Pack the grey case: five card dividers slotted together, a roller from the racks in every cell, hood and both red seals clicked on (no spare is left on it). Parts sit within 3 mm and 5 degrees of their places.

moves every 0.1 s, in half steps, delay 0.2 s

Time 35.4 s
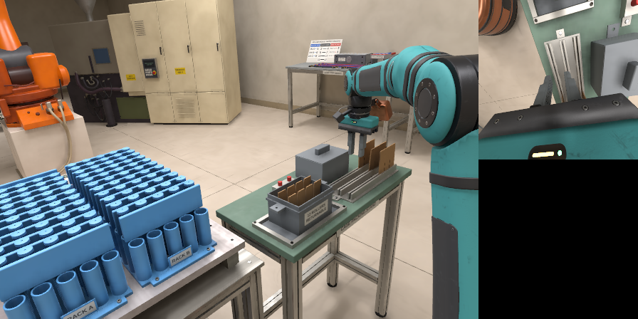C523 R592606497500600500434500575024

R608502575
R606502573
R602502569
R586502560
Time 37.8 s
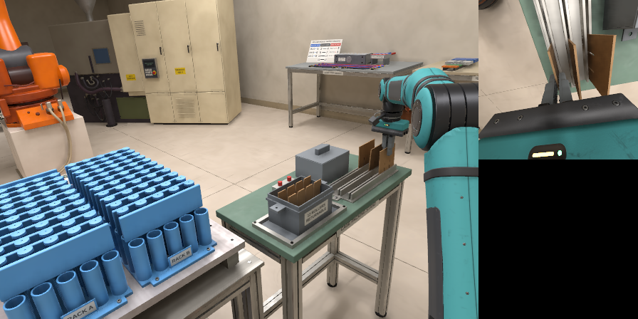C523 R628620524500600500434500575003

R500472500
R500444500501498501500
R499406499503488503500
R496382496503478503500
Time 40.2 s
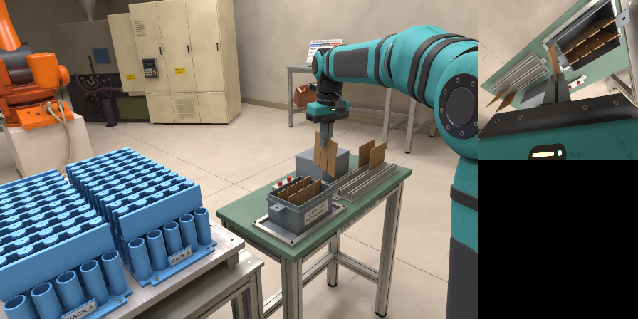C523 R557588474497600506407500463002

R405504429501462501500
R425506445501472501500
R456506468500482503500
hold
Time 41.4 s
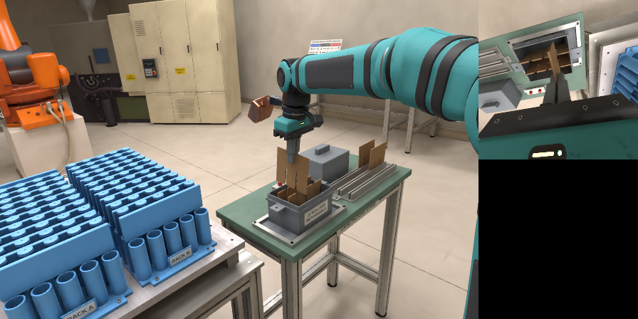C523 R532591456494600506424500434002

R504522493
R503516494
R500518497499500499500
R497524503494500495500
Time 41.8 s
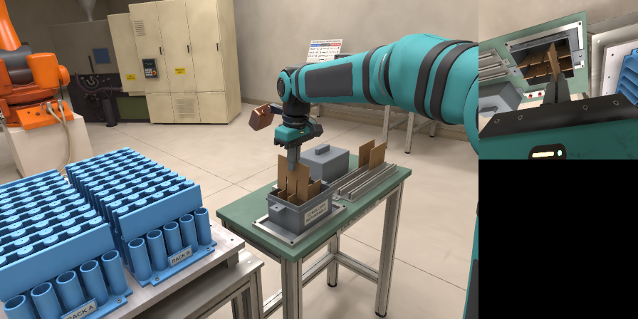C523 R532597456495600507424500435002

R495532506490500491500
R495536506490500491500
R494540503493500493500
R497538500
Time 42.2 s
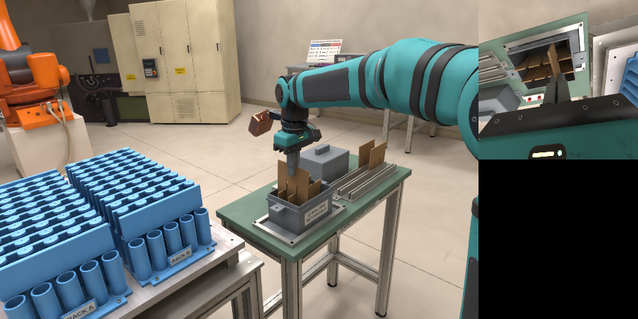C523 R532601456497600504424500435002

R500540497
R501546499
R501552499
R500552497
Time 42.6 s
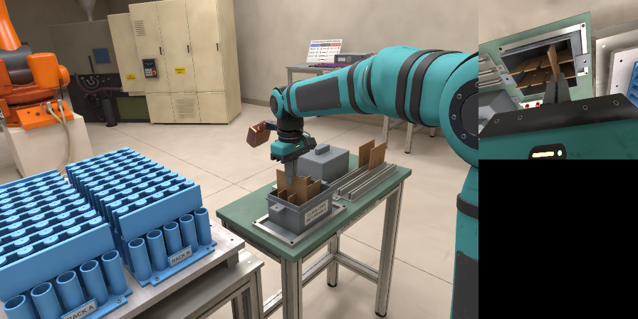C523 R531609457500600500424501435002

R500542497
R501532496
R501522499
hold
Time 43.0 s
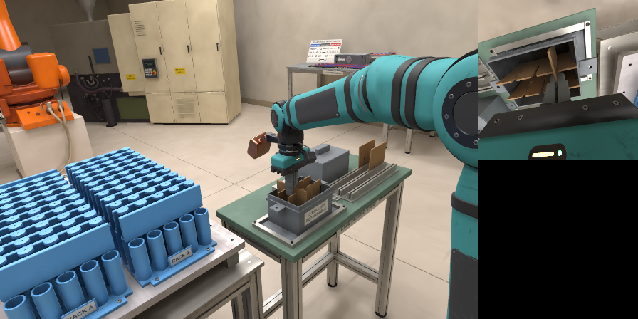C523 R531618457500600500424500435002

hold
hold
hold
R500500497500500500522
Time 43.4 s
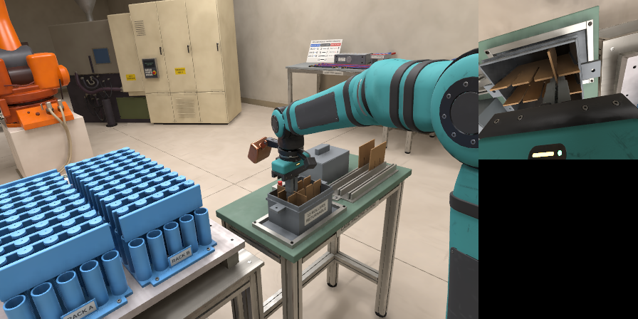C523 R531621457500600501424500435002

hold
hold
hold
R501492499
R501472499
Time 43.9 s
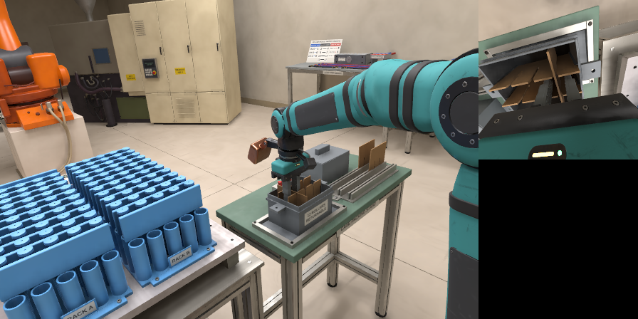C523 R531621457500600500424500435024

R503446500
R509418502
R519408512500504500500
R542426531500518500500
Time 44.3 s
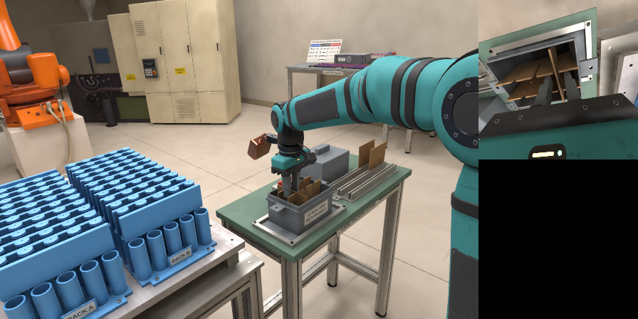C523 R531616457500600500424500435024

R566456550500534500500
R586484566500546500500
R594496572500548500500
R598502577500548500500
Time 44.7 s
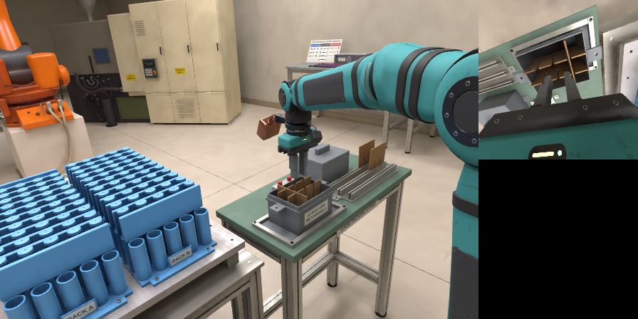C523 R539605464500600500417500445024

R600502578501548499500
R601502576500548497500
R599502575500548497500
R598502577501548499500
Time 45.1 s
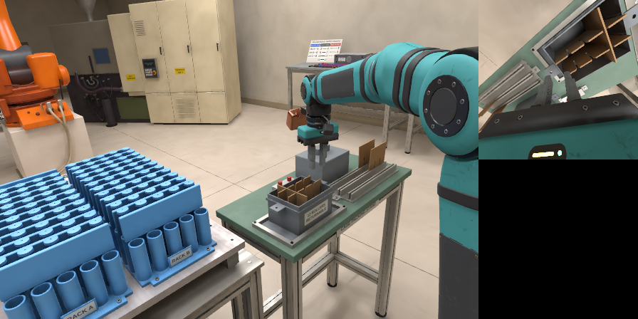C523 R556605477500600500404500471024

R600502578501548499500
R601502576501548499500
R601504576500548500500
R598504577501548499500
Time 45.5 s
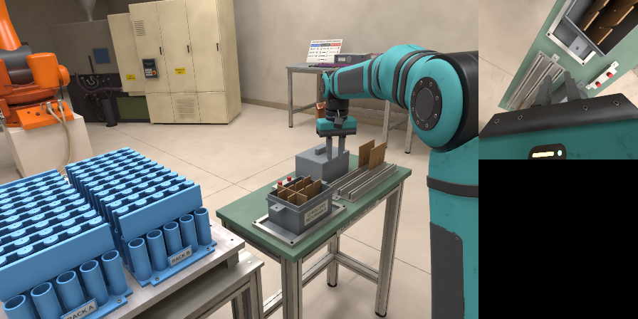C523 R573605491500600500400500500024

R598502577501548499500
R598502577500548497500
R601502576500548500500
R600502578500548500500
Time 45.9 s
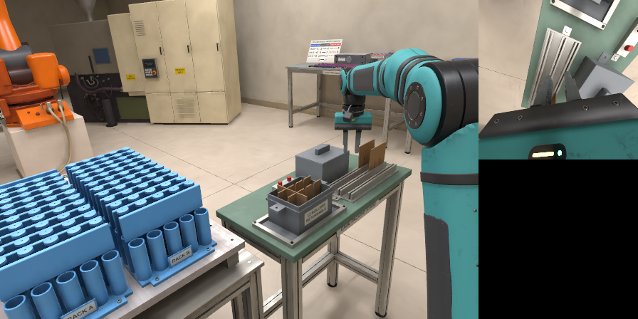C523 R590606505500600500404500529024

R599502575501548499500
R598500577500548497500
R595502574500546497500
R585502564500542500500
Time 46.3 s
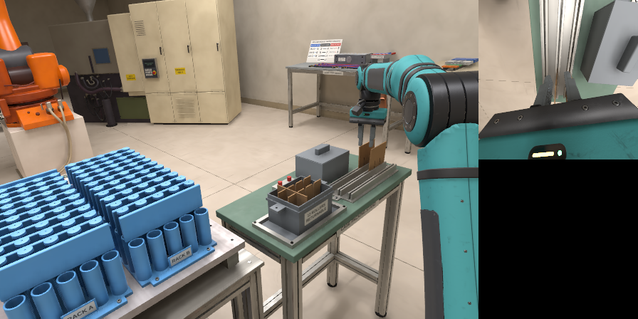C523 R607607518500600500417500556024

R569500552500532500500
R544498529501520499500
hold
hold
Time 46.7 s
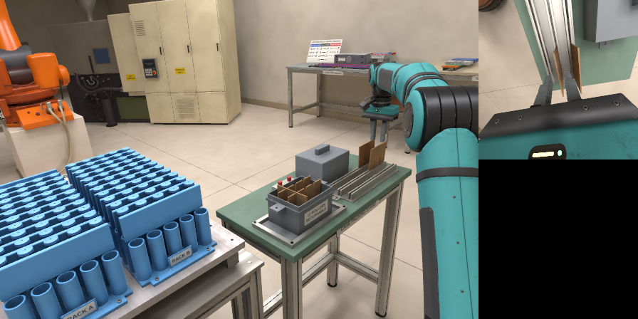C523 R621608530500600499433501574024

R500496497
hold
R501500499
R500512497
R500526497501500501500
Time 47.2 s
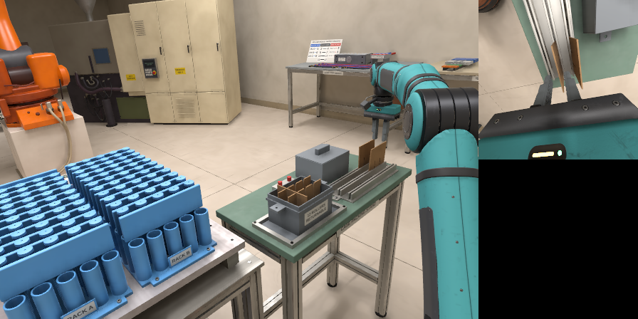C523 R623608531501600500435501576024

R500542500
R501550499
R501548499
R500542497
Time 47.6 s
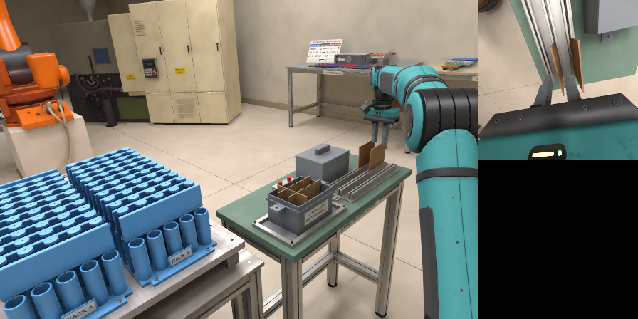C523 R623612531500600500435500576024

R500524497
R500512497
hold
R501496499500500500476
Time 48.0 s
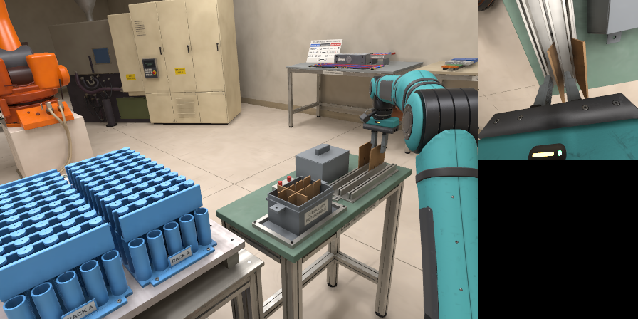C523 R622620531500600500435500576024

hold
hold
hold
R501492496
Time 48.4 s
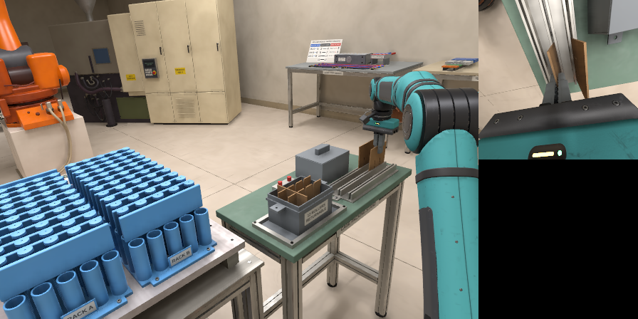C523 R622620531500600500434500576002

R501474496
R501446496500498500500
R501412496500490500500
R500388494500480500500
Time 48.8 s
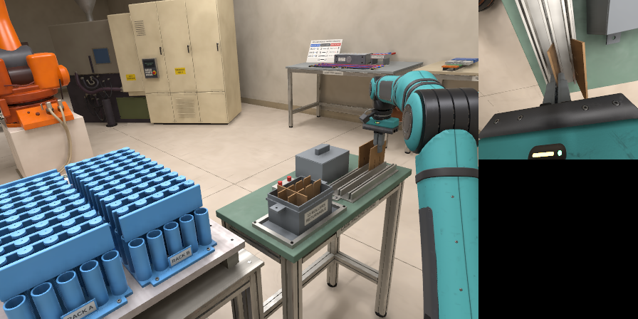C523 R622619531500600500434500575002

R491382489501468499500
R481390482503460500500
R466408469503454500500
R452426458503454500500
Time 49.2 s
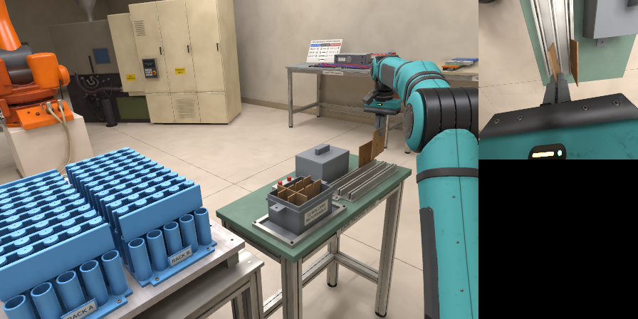C523 R622601530500600501425500566002

R434450442503454500500
R419468431503454500500
R409484422504454501500
R400492416503454503500
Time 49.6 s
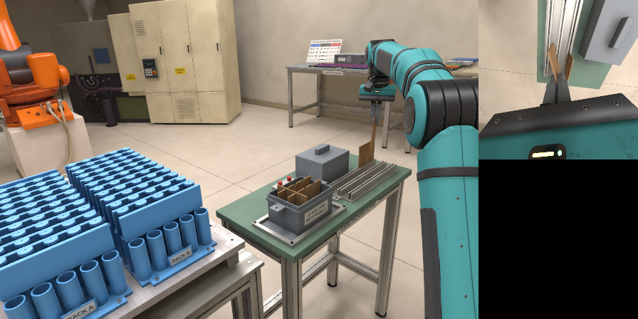C523 R613589523500600502410499543002

R399496412503456503500
R397496414501454501500
R399498412503454500500
R399498412503454500500
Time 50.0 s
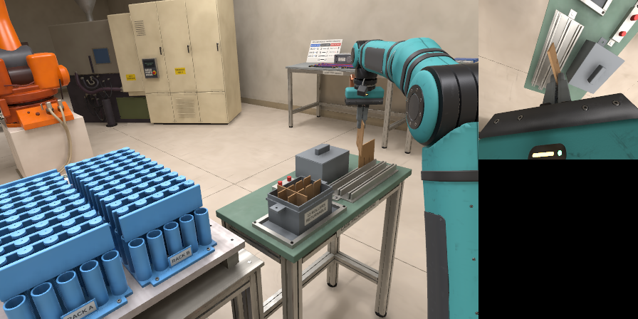C523 R595588509499600504401498516002

R397498411503456500500
R397496414503454503500
R397498414503454503500
R397498414503454503500
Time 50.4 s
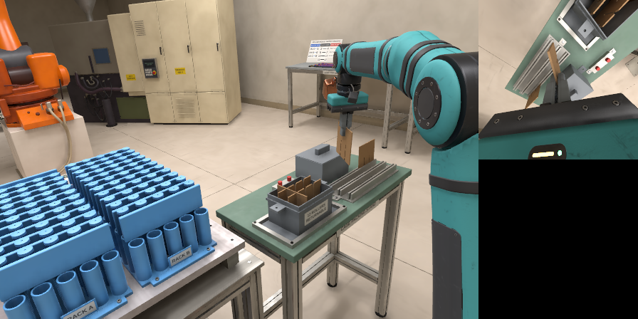C523 R577588494498600505401499488002

R397498411501454501500
R397496411501454501500
R397498414501454501500
R400500416501456501500
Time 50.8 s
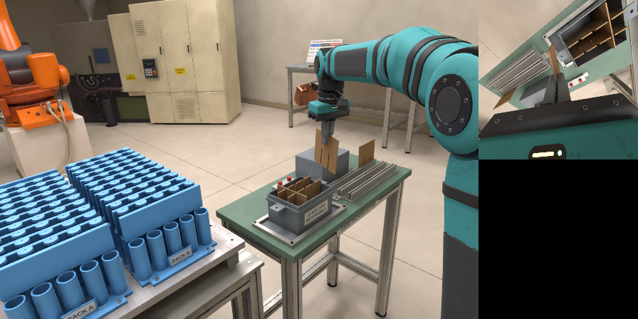C523 R559588479497600506408499460002

R415504427501464501500
R435506443501472501500
R463504466501484501500
R484502485
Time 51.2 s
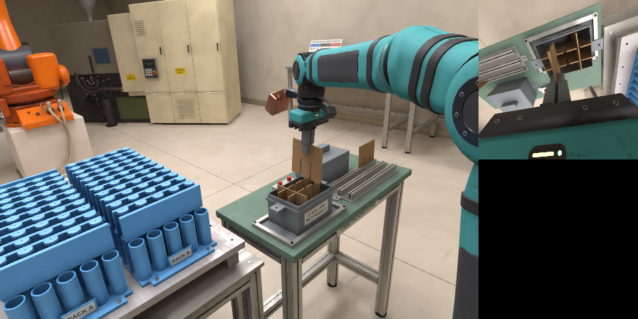C523 R543589465495600506421500439002

hold
hold
hold
R500506497
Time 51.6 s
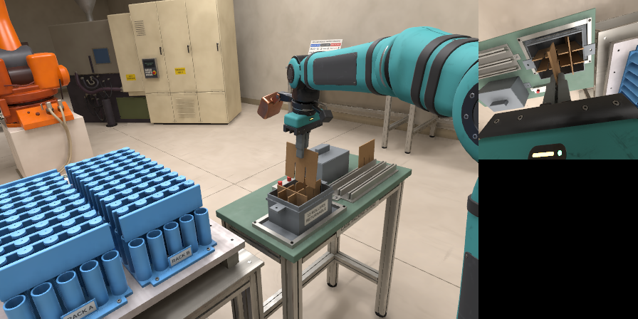C523 R539590463494600506424500435002

R500518497501498501500
R500528497
R500532497
R503528494
R504522493
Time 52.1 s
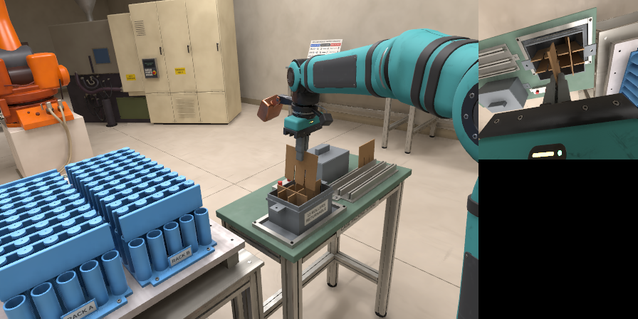C523 R539593463494600507425500434002

R504516493499500499500
R500516497497500497500
R497524503493500493500
R495532506490500491500
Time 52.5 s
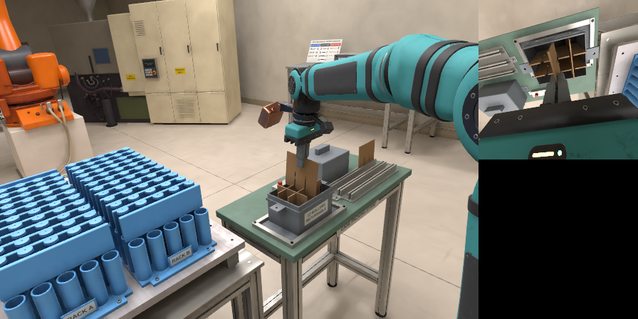C523 R539597462494600507425500434002

R495536506491500492500
R494540503493500493500
R497538500
R500540497
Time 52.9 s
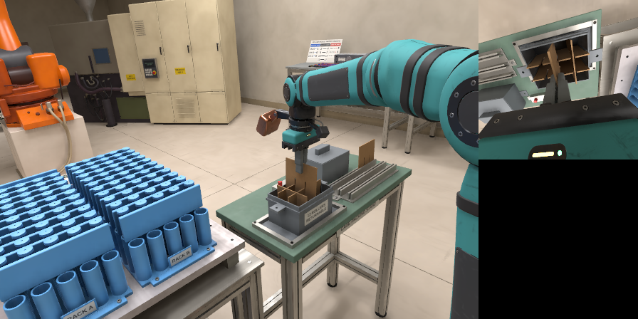C523 R539603463498600502425500434002

R501546499
R501552499
R501552499
R500544497
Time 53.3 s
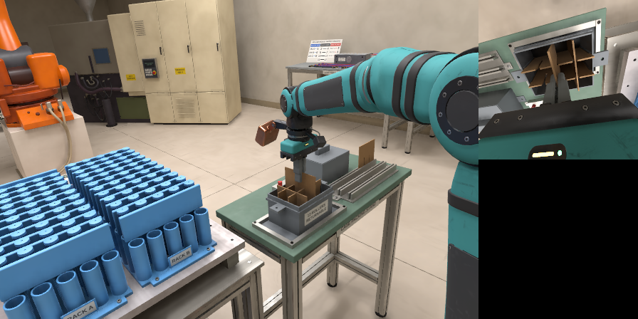C523 R538610463500600500425500434002

R501532496
R500522497
hold
hold
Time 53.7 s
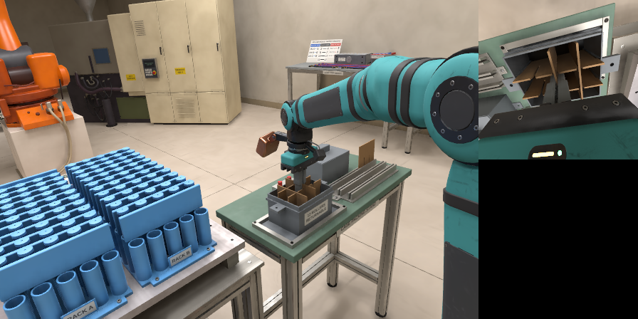C523 R538619463500600500425500434002

hold
hold
R501498499500500500522
hold
hold
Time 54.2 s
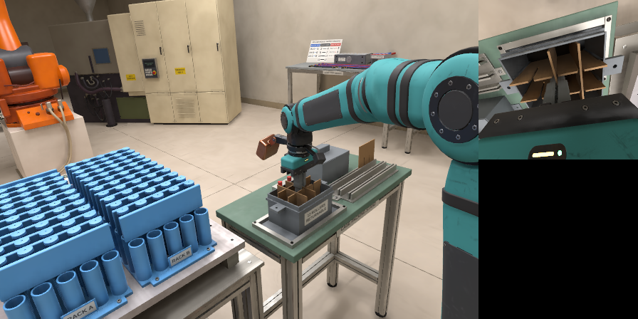C523 R538621463500600500425500434002

hold
R500484497
R500460497
R504432501
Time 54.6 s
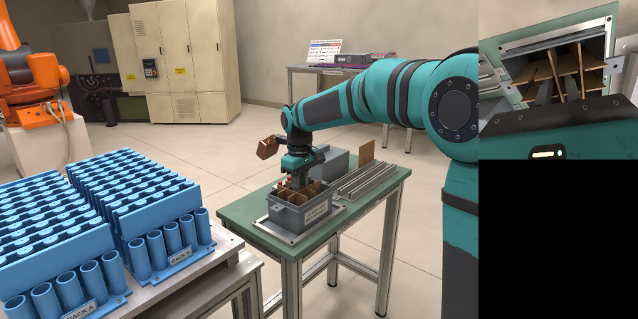C523 R538621464500600500425500434024

R512410508501502501500
R526414522500512500500
R546440542500528500500
R562472560500540500500
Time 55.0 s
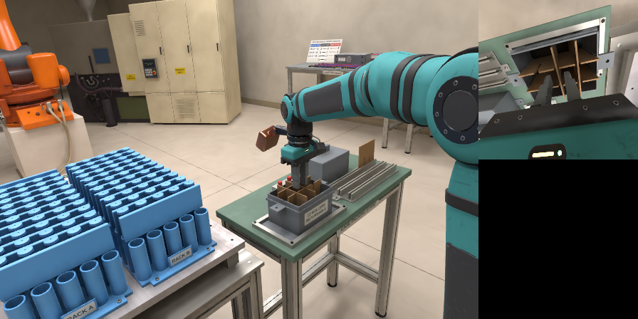C523 R539612464500600500425500434024

R577492573500546500500
R581498574500548500500
R584502577501548499500
R583502579501548499500
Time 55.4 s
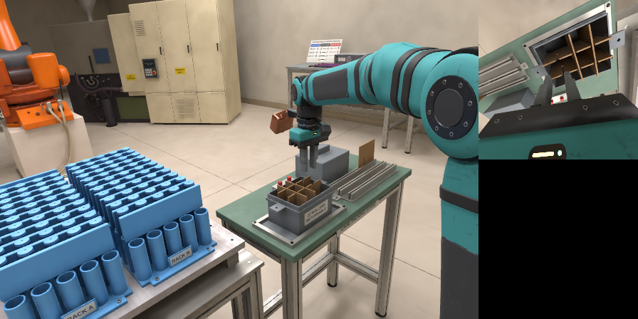C523 R548604473499600500413499450024

R583502579501548499500
R583502579501548499500
R585502578501548499500
R585502578501548499500
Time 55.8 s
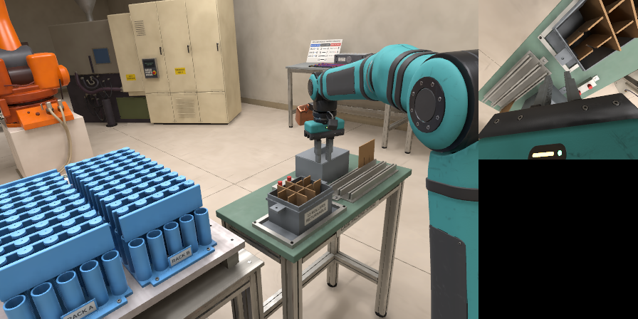C523 R562605487499600500402499478024

R583502579500548500500
R583502579500548500500
R583502579501548499500
R583502579500546497500
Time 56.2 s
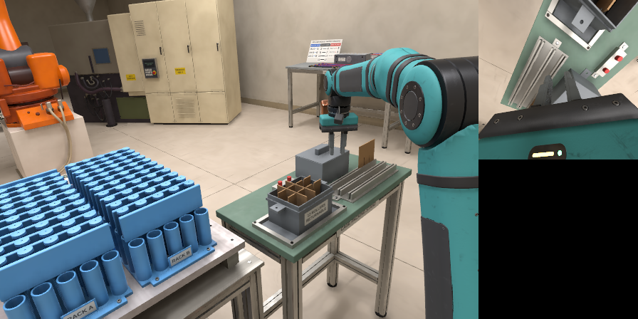C523 R577606501499600500400499507024

R583500579500546497500
R583502579500546500500
R583502579501548499500
R584502577501548499500
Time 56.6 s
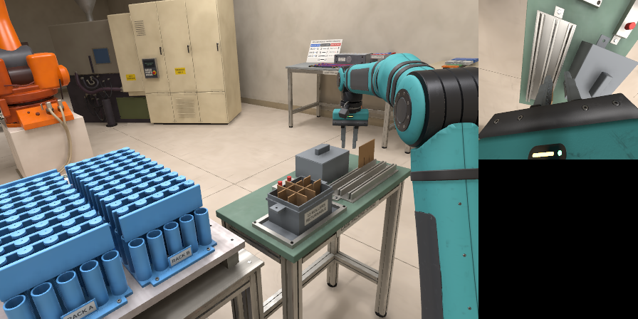C523 R591606516500600500406500535024

R583500579501548499500
R577500573500544500500
R568500562500538500500
R547500543500528500500
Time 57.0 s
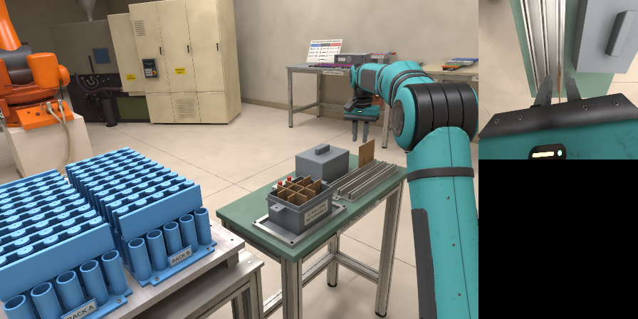C523 R605607530500600500421500561024

R528498523
hold
hold
hold
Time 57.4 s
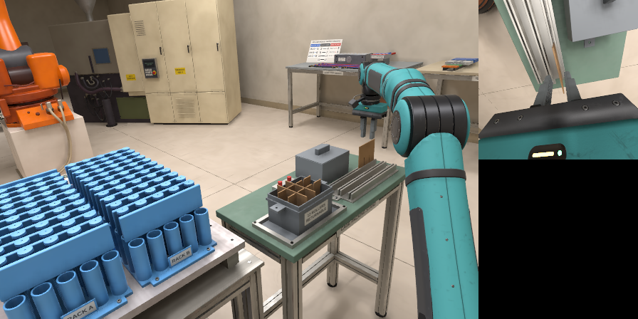C523 R615608539500600500434500575024

R500512497
R499528499
R499544499
R499552499
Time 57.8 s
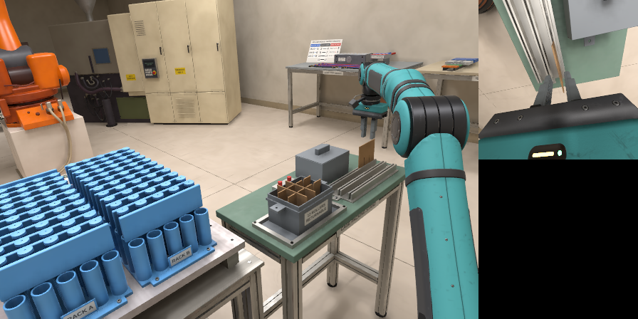C523 R615609539500600500434500575024

R500550497
R501542499
R501524499
R501510499
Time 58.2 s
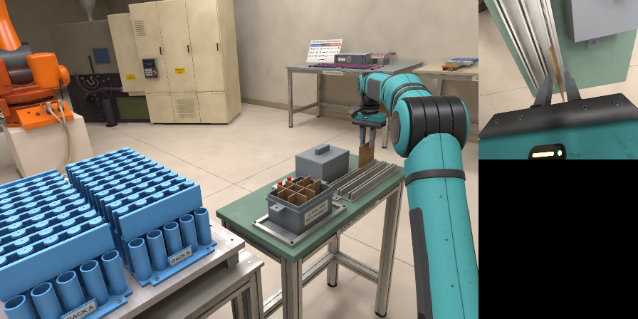C523 R615618539500600500434500575024

hold
R500496497501500499476
hold
hold
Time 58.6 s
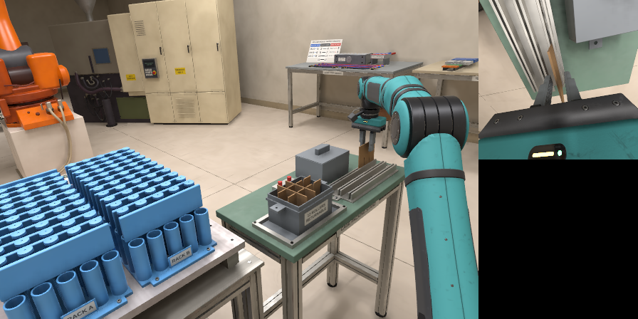C523 R615620539500600500434500575024

hold
R500494500
R500474500
R499448499501498501500
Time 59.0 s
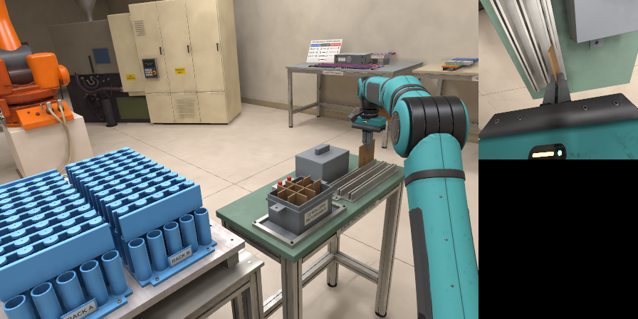C523 R615620539501600500434501575002

R499412499503490503500
R498392496503480503500
R494386492504468501500
R487394482503460500500
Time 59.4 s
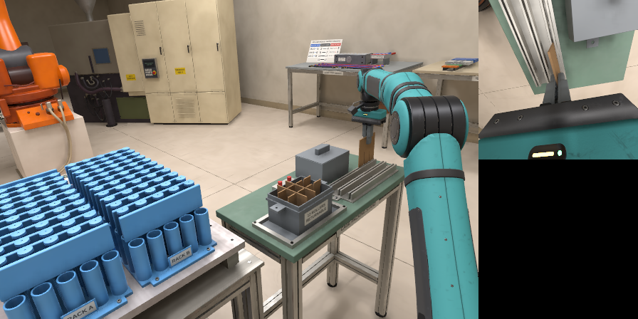C523 R615611540501600500432500573002

R473410470503456500500
R464426459503454500500
R451446444503454500500
R439462433503454500500
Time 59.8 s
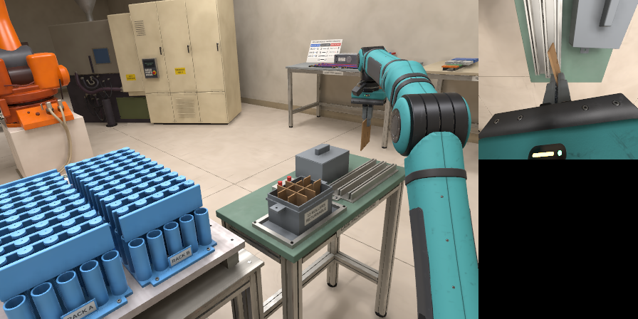C523 R612594537500600502416499555002

R427478422503454500500
R420488416504456501500
R417496410503456503500
R415496409503454503500
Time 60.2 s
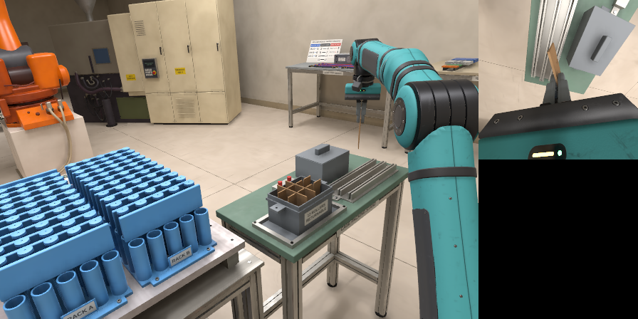C523 R601588525500600504404499529002

R415498409501454501500
R415498409503454500500
R414498407503456500500
R414496407503454500500
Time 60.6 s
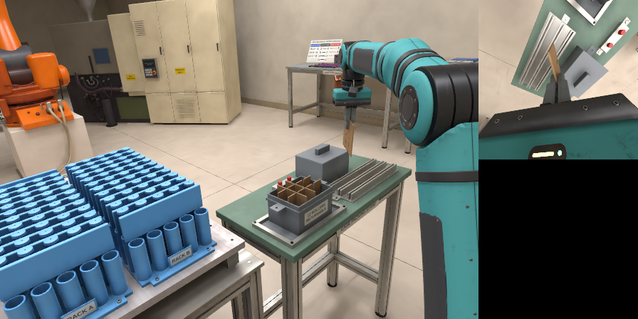C523 R586588510498600505400498502002

R414496407501454501500
R415498409501454501500
R415498409501456501500
R415498409503456503500
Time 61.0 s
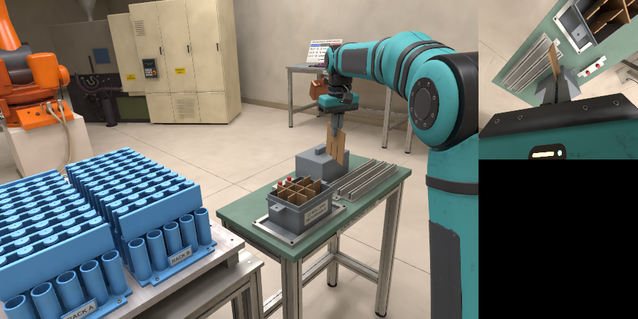C523 R571588494498600506403499474002

R414498407503454503500
R417502410503456503500
R427504422503462500500
R444508437501470501500
